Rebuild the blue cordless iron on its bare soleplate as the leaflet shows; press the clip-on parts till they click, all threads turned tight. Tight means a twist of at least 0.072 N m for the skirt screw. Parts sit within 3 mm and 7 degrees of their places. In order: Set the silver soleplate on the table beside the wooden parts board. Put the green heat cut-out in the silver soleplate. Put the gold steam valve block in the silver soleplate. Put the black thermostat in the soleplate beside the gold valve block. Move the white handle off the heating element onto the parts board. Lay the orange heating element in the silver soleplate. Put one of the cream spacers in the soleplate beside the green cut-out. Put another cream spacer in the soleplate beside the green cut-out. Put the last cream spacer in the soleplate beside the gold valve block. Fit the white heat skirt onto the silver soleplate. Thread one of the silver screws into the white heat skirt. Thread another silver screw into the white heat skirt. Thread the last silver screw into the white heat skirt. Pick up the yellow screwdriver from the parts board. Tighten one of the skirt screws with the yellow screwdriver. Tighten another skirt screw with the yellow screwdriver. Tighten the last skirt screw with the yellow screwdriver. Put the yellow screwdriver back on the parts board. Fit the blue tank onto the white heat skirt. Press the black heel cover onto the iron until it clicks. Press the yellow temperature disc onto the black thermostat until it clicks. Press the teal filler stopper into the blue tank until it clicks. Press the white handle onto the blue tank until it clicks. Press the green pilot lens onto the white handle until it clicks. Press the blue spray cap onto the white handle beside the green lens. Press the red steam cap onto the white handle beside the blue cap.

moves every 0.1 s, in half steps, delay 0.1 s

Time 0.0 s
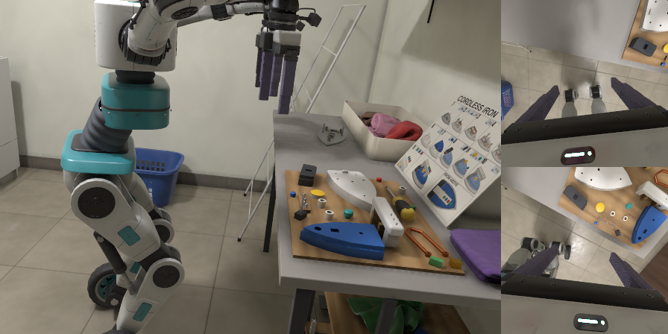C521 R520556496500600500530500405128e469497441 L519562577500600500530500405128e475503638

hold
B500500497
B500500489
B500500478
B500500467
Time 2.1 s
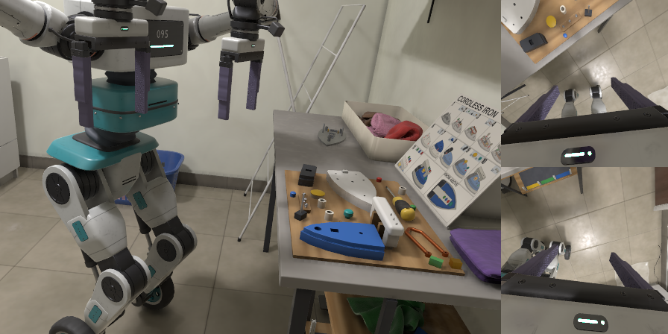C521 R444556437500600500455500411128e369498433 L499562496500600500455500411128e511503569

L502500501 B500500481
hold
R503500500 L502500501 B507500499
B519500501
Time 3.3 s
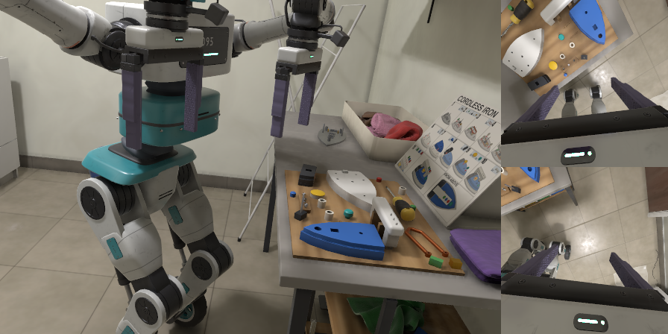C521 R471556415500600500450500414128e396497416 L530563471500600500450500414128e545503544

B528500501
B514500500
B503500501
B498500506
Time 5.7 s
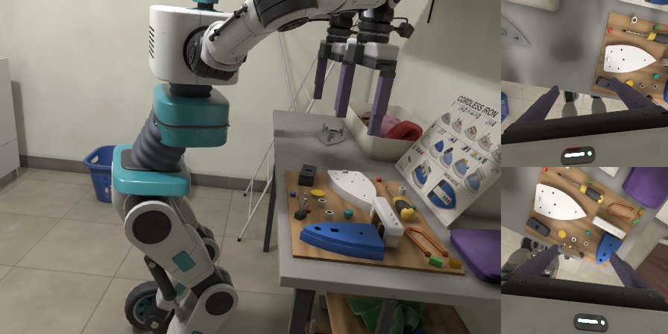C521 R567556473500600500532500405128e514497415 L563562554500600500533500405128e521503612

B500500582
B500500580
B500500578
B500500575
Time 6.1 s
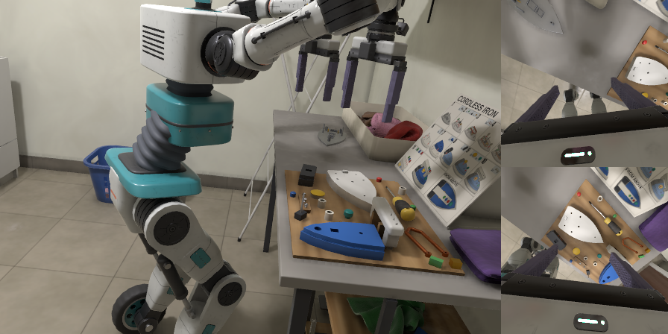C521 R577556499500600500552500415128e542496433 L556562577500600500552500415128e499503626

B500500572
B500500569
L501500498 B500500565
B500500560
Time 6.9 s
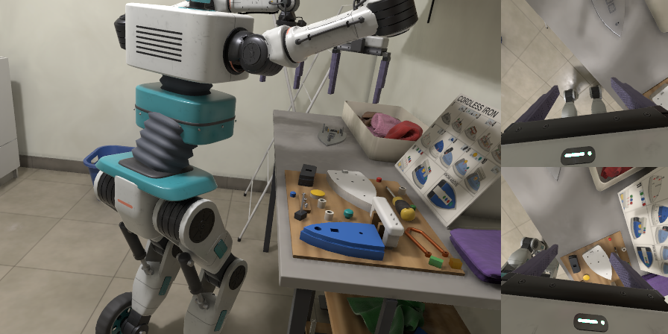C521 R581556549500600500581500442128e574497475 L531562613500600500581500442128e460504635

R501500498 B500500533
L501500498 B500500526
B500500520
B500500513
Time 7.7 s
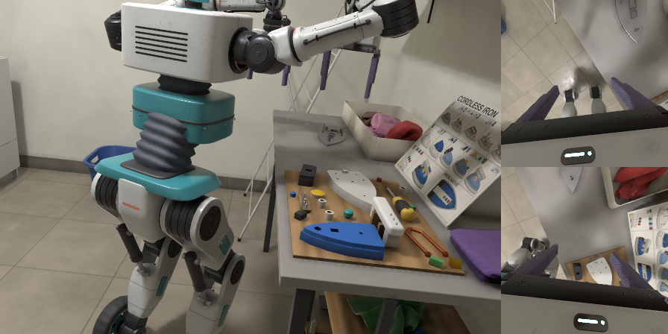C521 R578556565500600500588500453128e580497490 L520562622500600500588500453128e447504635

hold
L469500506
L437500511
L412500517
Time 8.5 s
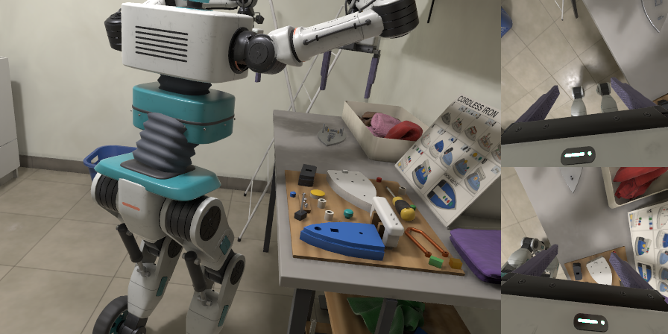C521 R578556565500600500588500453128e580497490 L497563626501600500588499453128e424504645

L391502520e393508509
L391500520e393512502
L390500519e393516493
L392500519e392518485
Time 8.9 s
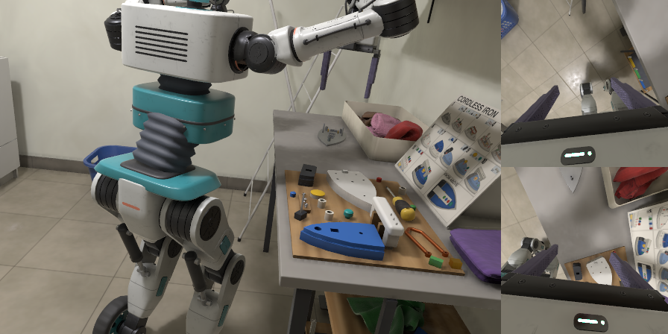C521 R578556565500600500588500453128e580497490 L470563631501600500588499453128e400506647

L392502519e394520476
L391502520e394522466
L391502520
L391502520
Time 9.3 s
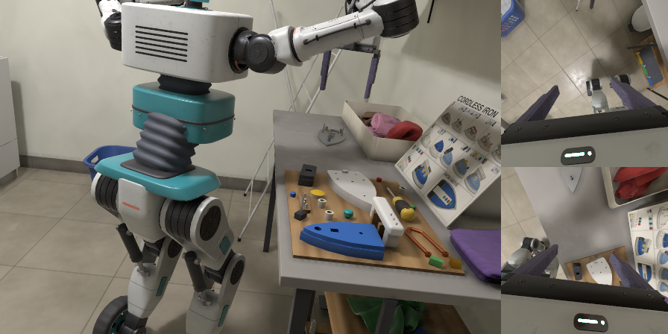C521 R578556565500600500588500453128e580497490 L450563635501600500588499453128e376511641

L391502520
L392502519
L397502520
L412500517
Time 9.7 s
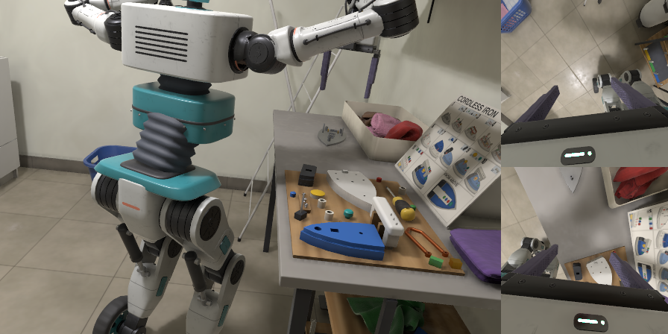C521 R578556565500600500588500453128e580497490 L423564639501600500588499453128e354519629

L434500511
L465500508
L489500504
hold
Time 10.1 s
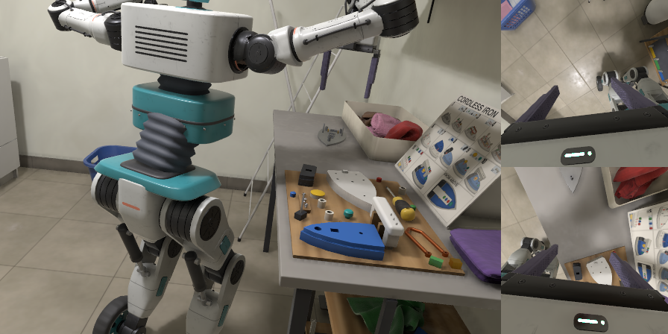C521 R578556565500600500588500453128e580497490 L412564641501600500588499453128e345523619

hold
hold
R500500500500502500500
R503502500502506501500
R505502497503512503500
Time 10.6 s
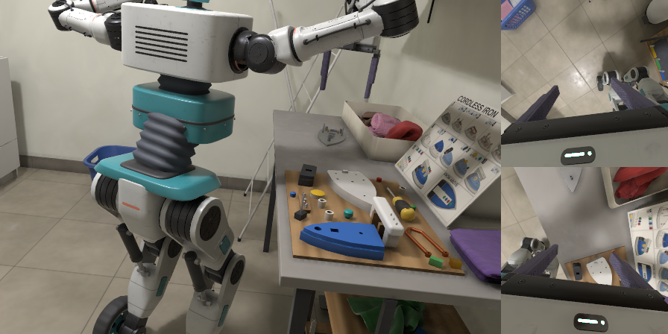C521 R578556565500600500588500452128e580497490 L412564641500600500588500453128e345523619

R508504493502518504500
R511506493502522504500e498508486
R512506494503528505500e497510482
R511508493507534508500e498520480
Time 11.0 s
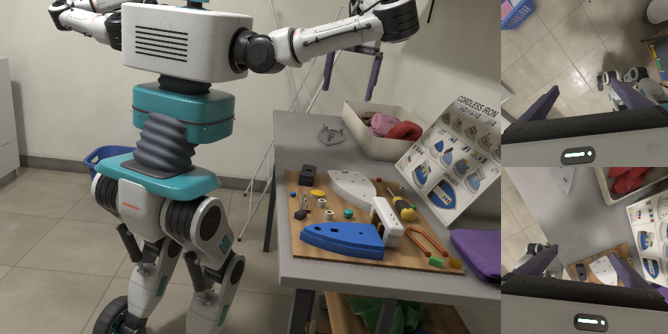C521 R580557564498600502581503442128e580500488 L412564641500600500588500453128e345523619

R511510493505540509500e502528478
R512514494504542511500e502528481
R511518496504546514500e502534481
R508520499505550517500e502538481
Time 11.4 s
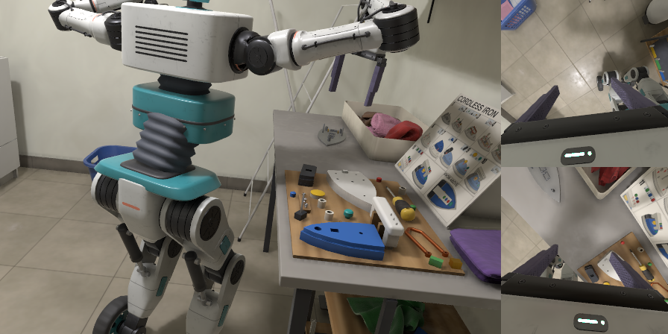C521 R582559562492599508560511421128e581505483 L412564641500600500588500453128e345523619

R506522502503550518500e504540488
R504526508501552521500e506544492
R499528514500552523500e508546499
R493528518498552524500e510552503
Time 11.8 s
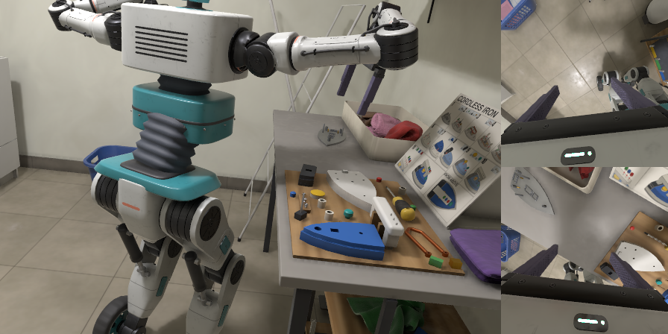C521 R583564563482597516523520405128e582515480 L412564641500600500588500453128e345524619

R488530524494552526500e511552512
R484530533491550527500
R479530539489548527500
R475526544487548526500e513536531 Le501500498
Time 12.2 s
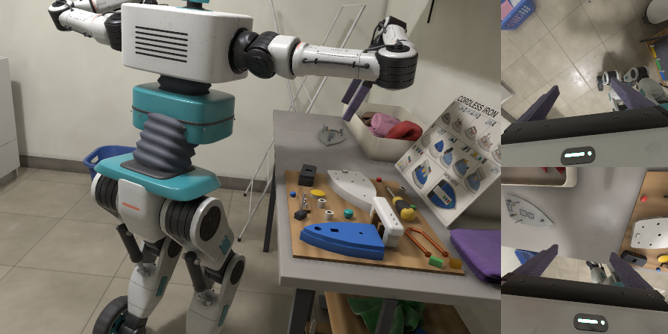C521 R582570567472594521486518403128e584526483 L412564641500600500588500453128e345524619

R470522547486546524500e514514534
R466518555481546523500e516514544
R463518555478542521500e516520554
R466512552477538515500e515510555
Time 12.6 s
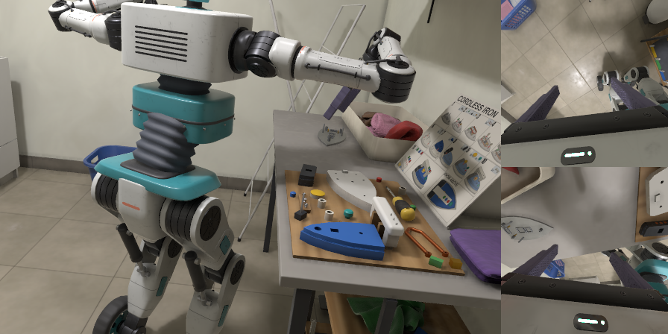C521 R574576579461589522447498415128e588534492 L412564641500600500588500453128e345524619

R464510551477536512500e513502557 Le501494496
R467506550475536508500e511496560
R471504546473536504500e509484559
R475502541474536500500e507472555
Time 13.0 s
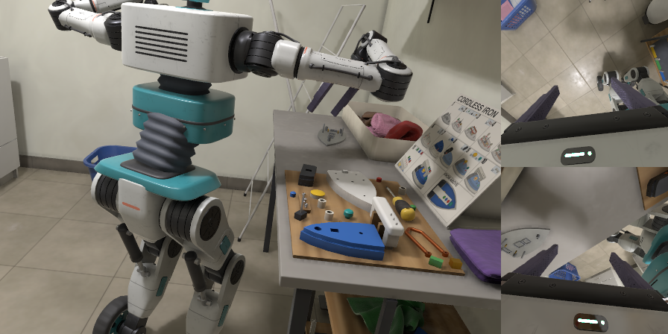C521 R567578590458589517427478436128e590535506 L412564642500600500588500453128e345523619

R480498538475536496500e505468555
R485496534476536491500e501466552 Le500500500
R492494529479536488500e497460549
R500494526481536485500e496456540
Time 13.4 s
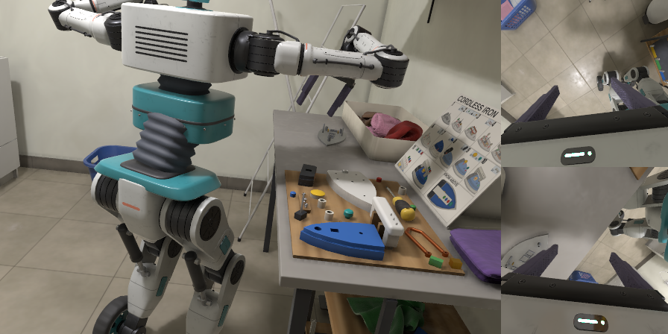C521 R562578599464593510412470463128e591528518 L412564641500600500588500453128e345523619

R505490522483536483500e493454541
R511488519485534483500e491454537
R514488514488532483500e490458528
R517488511489530481500e488456524
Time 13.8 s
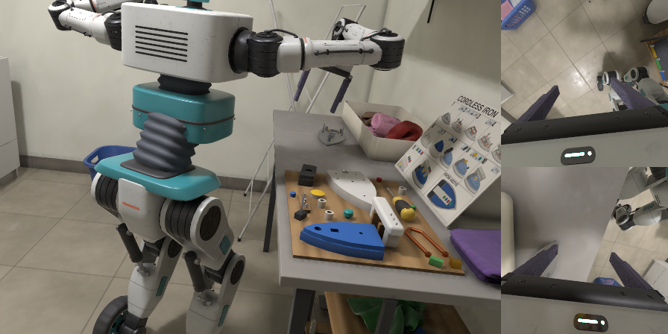C521 R563576604478597505403478493128e590518527 L412564641500600500588500453128e345523619

R518486509491530482500e488456518
R519486508494526485500e487460516
R521486506496522486500e490468510
R517488504497520487500e491474508
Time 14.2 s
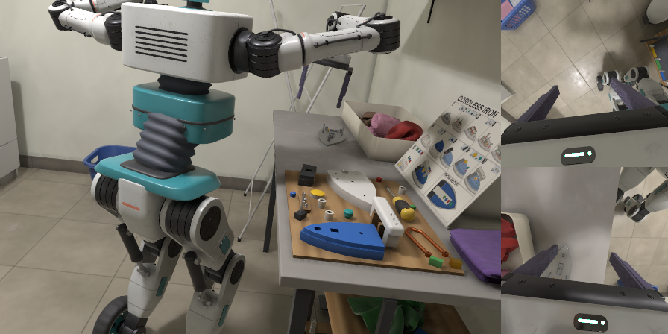C521 R567573606491600501402491516128e587509531 L412564641500600500588500453128e345523619

R514490501498516490500e492478507
R512492502498512493500e493484505
R509494502499508494500e496490502
hold
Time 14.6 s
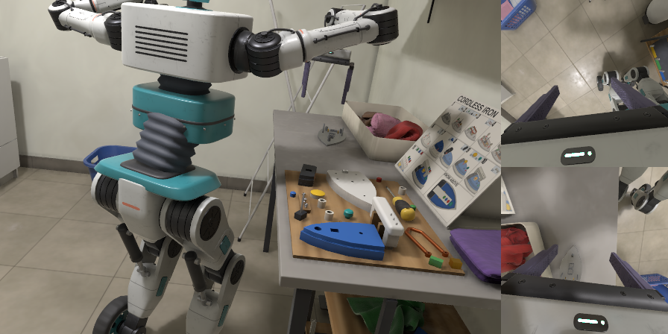C521 R571571607499600500404499529128e586504533 L412564641500600500588500453128e345523619

hold
hold
R514508524
R530518552
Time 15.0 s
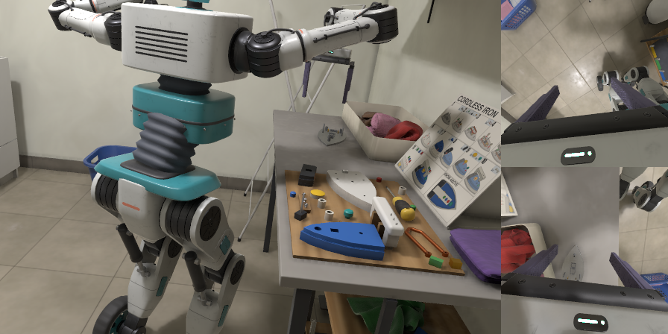C521 R571570607500600500405500530128e585504533 L412564641500600500588500453128e345523619

R542528572
R547530582
R551532587
R551534587
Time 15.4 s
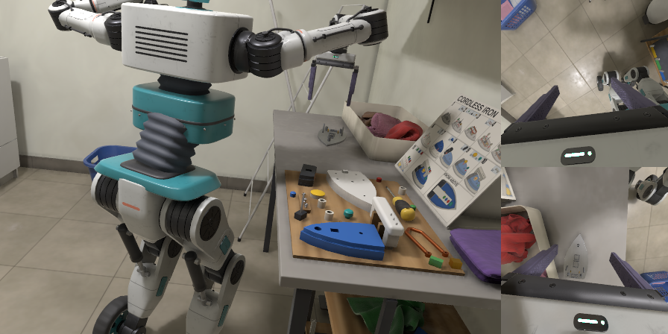C521 R580575621499600499405500530128e582507546 L412564641500600500588500453128e345523619

R547546579
R540556568
R526560544
R514554521
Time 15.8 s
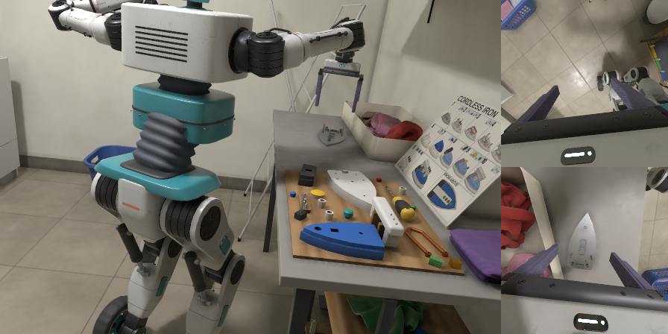C521 R589584636499600499405499530128e572516566 L412564642500600500588500453128e345523619

R507532508
hold
hold
hold
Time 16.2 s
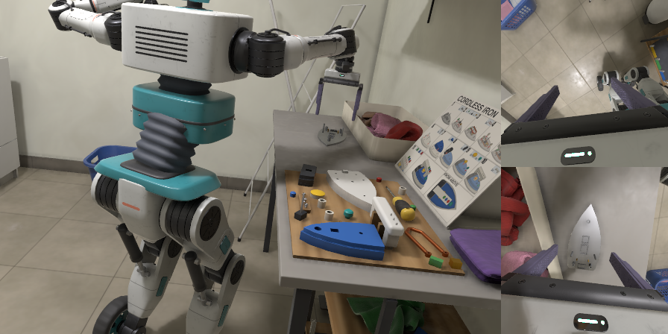C521 R591593641500600500405500530128e570520569 L412564641500600500588500453128e345523619

R500522503
R497546503
R499564502
R499566502
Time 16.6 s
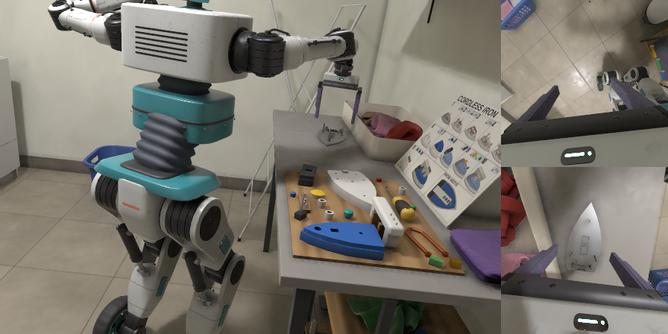C521 R591598641500600500405500530128e570523569 L412564641500600500588500453128e345523619

R500560500
R500548500
R500534500
R500524500
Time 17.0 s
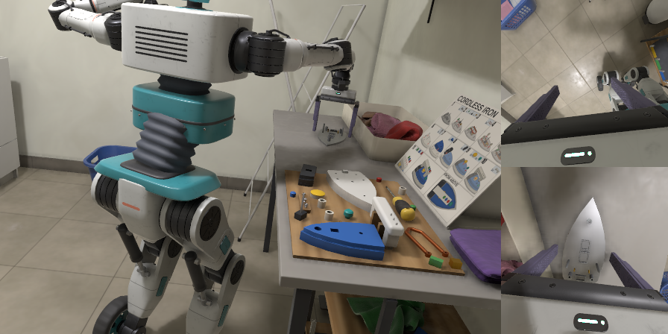C521 R591611641500600500405500530128e569530571 L412564642500600500588500453128e345523619

hold
hold
hold
R500500500
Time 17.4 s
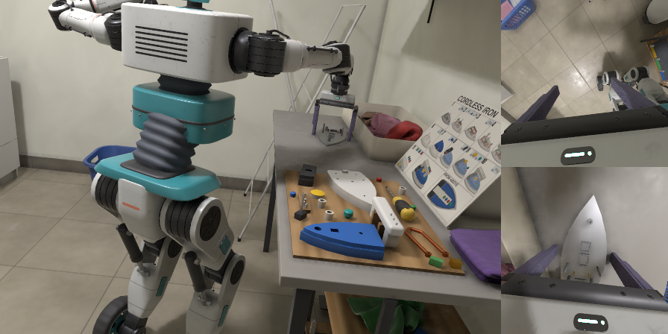C521 R591614641500600500405500530128e568531571 L412564641500600500588500453128e345523619

R500500500500500500460
R500500500500500500460
R500500500500500500460
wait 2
R500500500500500500460
R500500500500500500490
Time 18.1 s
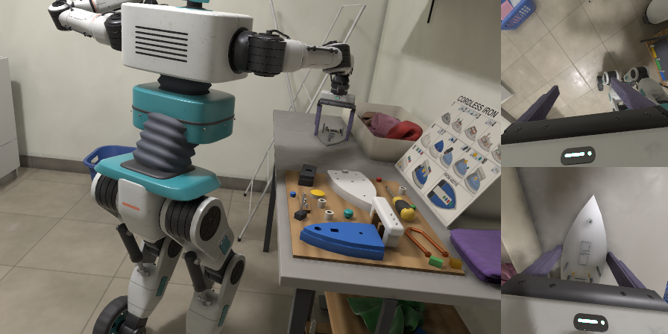C521 R591614641500600500405500530110e568531571 L412564641500600500588500453128e345523619

R500500500500500500490
R500500500500500500490
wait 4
R500486500
R500470500
R502446501
R500424500
R500404500
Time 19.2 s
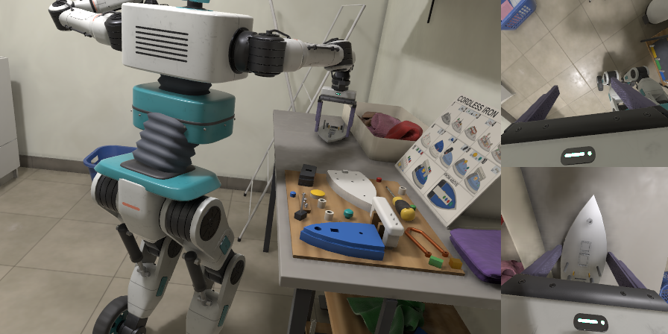C521 R591608641500600500405500530110e569528570 L412564642500600500588500453128e345523619

R494394501e498442496
R480396499500502500500e498440493
R457408499500506500500e500446487
R427446495500510500500e507458482
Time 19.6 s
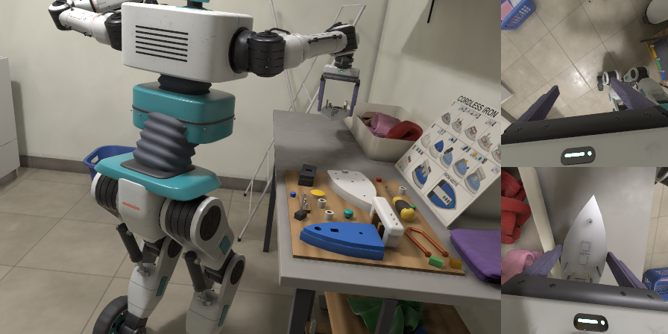C521 R589587641500600500405500530110e570516568 L412564642500600500588500453128e345523619

R401480495500514500500e507468482
R391500495500516500500
R387500497499516502500
R389502495499516502500
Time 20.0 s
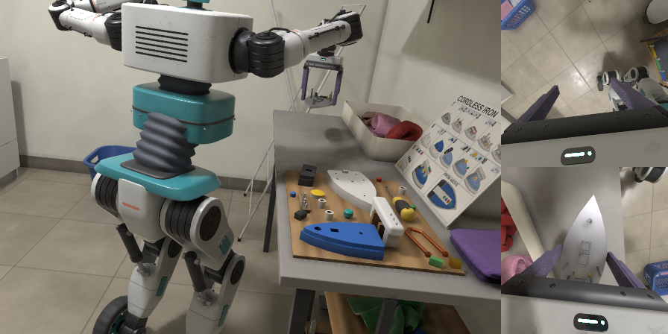C521 R570580640501600500408501540110e571509565 L412564642500600500588500453128e345523619

R387500497502516501500
R389500495502518501500
R389500495499518502500
R389502495499516502500
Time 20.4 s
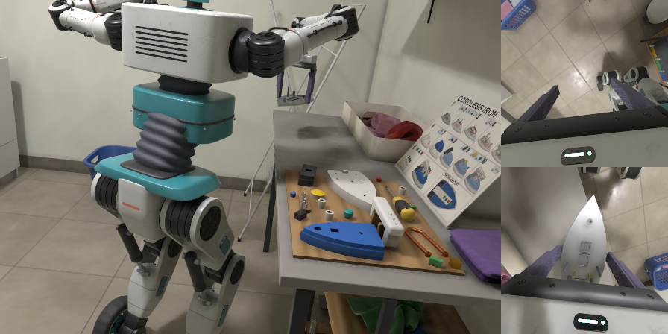C521 R545581639501600501414500552110e567506568 L412564642500600500588500453128e345523619

R390502496500516500500
R390506496502516501500e455486530
R396516496502514501500e454492532
R421548496500512500500e462512531
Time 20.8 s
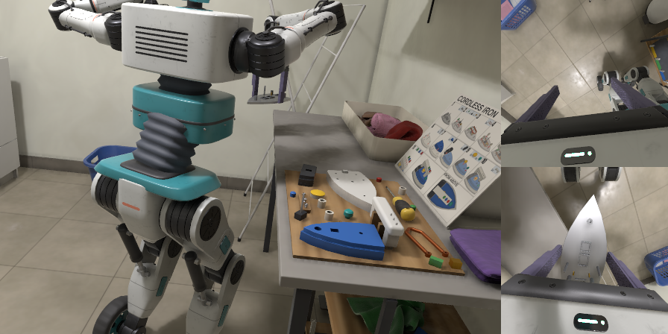C521 R521582639500600500422500562110e558503574 L412564642500600500588500453128e345523619

R448576497499508502500e475532528
R476578498
R493560499
R500532500
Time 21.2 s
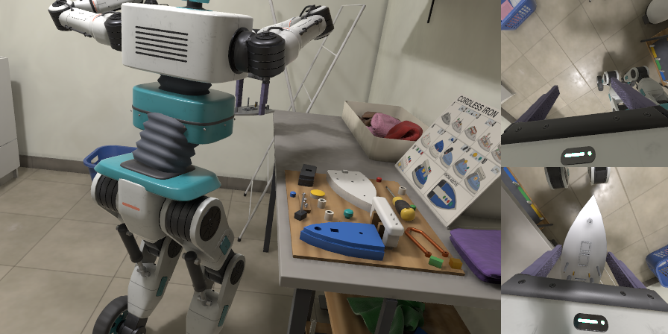C521 R508596638500600499426500567110e552508581 L412564642500600500588500453128e345523619

R500508500
R501496498501500498500
R501496498
hold
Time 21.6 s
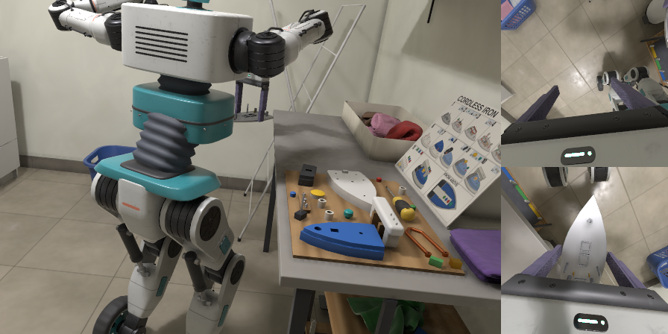C521 R508601638500600500426500567110e552511581 L412564642500600500588500453128e345523619

B500500499
B500500494
B500500486
B500500475
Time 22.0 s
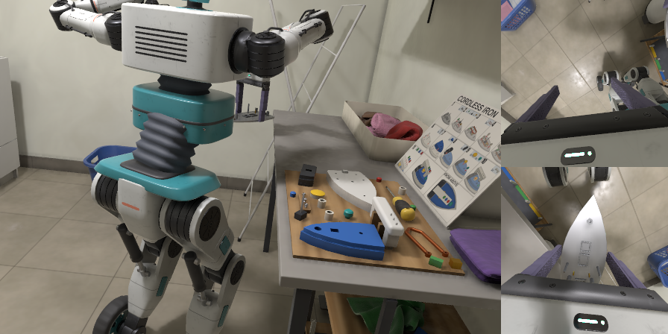C521 R509601637500600500427500568110e552511580 L413564642500600500588500452128e346523620

L503500500 B500500464
R503498500 B500500455
B500500447
B500500439
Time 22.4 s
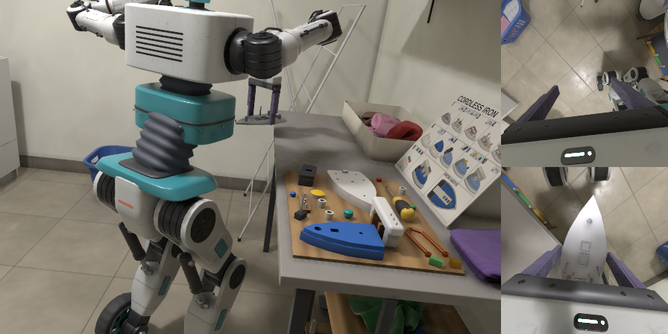C521 R521601630500600500435500576110e557511570 L427564646500600500581500442128e355523631

B500500433
R501496498 B500500428
B500500425
L501500498 B500500423
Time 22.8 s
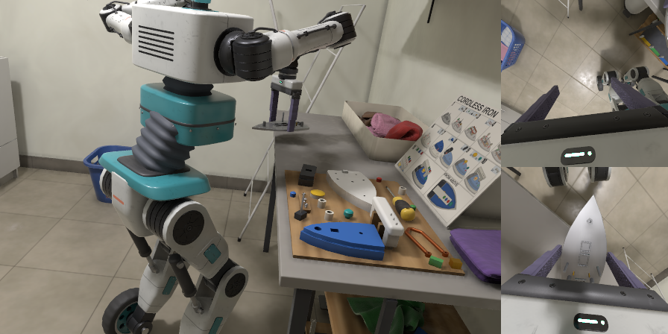C521 R540601614500600500453500588110e562511549 L451564650500600500567500426128e377523649

B500500422
L500500500 B500500422
B500500425
B500500429
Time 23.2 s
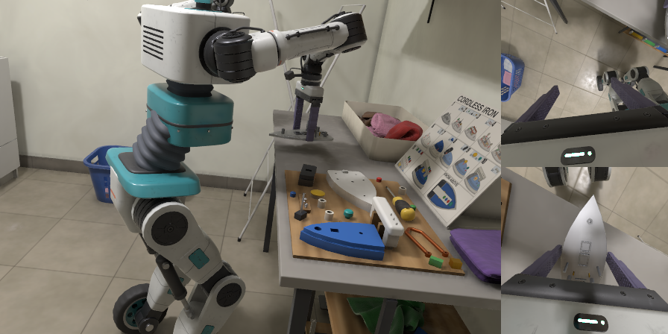C521 R555601594500600500472500596110e563511523 L476564648500600500550500414128e407523664

B500500433
B500500439
B500500447
R499498502 B500500456
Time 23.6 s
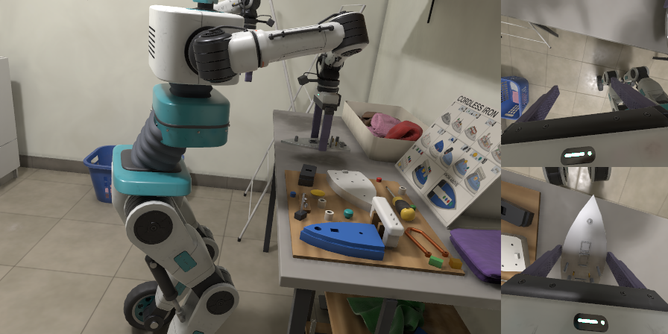C521 R566601572500600500492500600110e558511500 L499564641500600500531500405128e435523671

B500500465
L499500502 B500500475
R499496502 B500500485
L496500502
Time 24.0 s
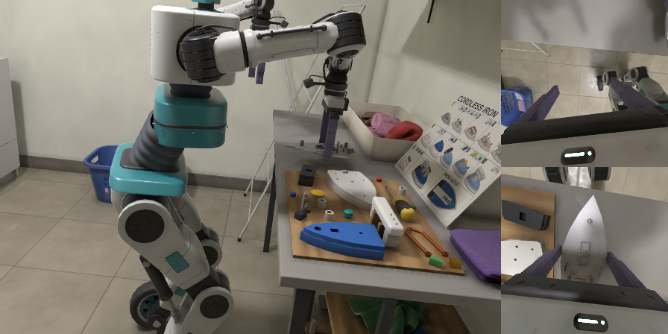C521 R569601559500600500504500600110e554511489 L511564635500600500520500402128e451523672

hold
hold
hold
R499520504
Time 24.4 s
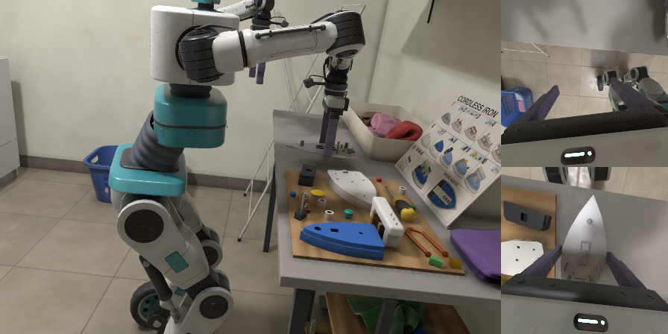C521 R569601558500600500505500600110e553511489 L511564635500600500520500402128e451523672

R497542507500498500500
R498548506
R502542501
R500532500
